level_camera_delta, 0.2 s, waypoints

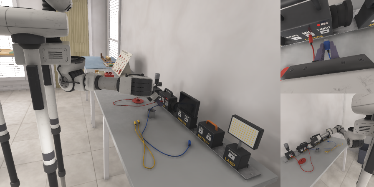R 172 483 1107, 62 75 24, 37 -1 -93, 19. Base. Camera 540, 2 35 94, 100 -7 0

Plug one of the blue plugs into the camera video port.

R510499504500501500481 B500500500
